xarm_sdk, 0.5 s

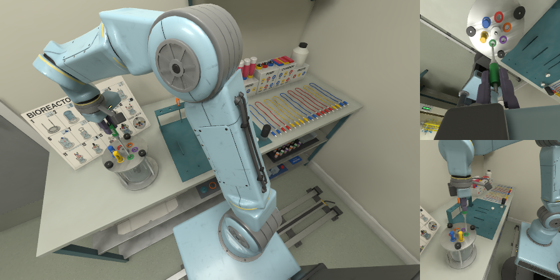R 453 274 339, 0 1 -100, 75 -66 -1, 15. Base. Camera 8 151 710, 56 -28 -78, -45 -89 0
arm.set_servo_cartesian([453.4, 273.5, 338.7, -179.7, -0.2, 48.4])
arm.set_gripper_position(178)
base.move(0.0, 0.0, 0.0)

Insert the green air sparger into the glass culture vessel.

arm.set_servo_cartesian([453.3, 273.9, 326.6, -179.7, -0.3, 48.4])
arm.set_gripper_position(6)
base.move(0.0, 0.1, 0.0)
